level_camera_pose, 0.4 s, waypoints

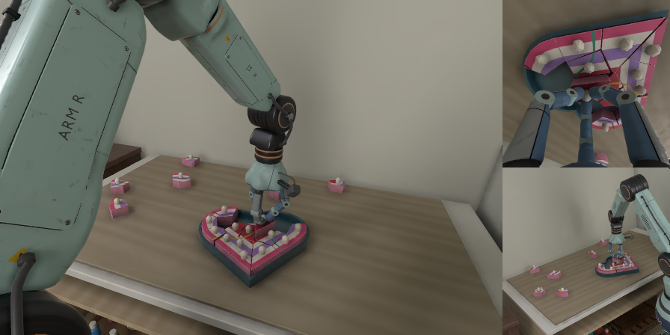R 36 378 570, -3 100 2, -100 -3 -5, 8, tips 0 -12 143, 11 6 143, -10 6 144. Base. Camera 452, 1 40 92, 100 -2 0
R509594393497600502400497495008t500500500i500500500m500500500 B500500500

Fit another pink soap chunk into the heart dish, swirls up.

R508598392497600502400497495000t500516491i477490485m523489483
